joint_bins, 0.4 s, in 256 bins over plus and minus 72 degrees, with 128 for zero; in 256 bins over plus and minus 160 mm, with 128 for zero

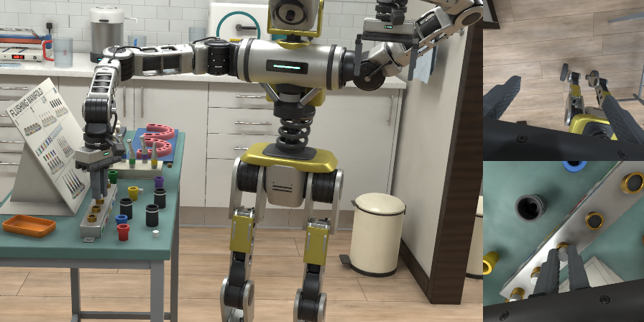R joints 87 54 -101 75 -88 77 -53, 510 -371 59, 0 0 -100, 96 -27 0, 12. L joints -13 130 43 106 135 -99 40, 338 272 389, 0 0 -100, 0 -100 0, 110. Torso joints 473. Base. Camera 1832 334 626, -92 -24 -30, -27 96 5

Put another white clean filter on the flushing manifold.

128 128 128 128 128 127 128 0 128 128 128 128 128 128 128 255 128 128 128 128
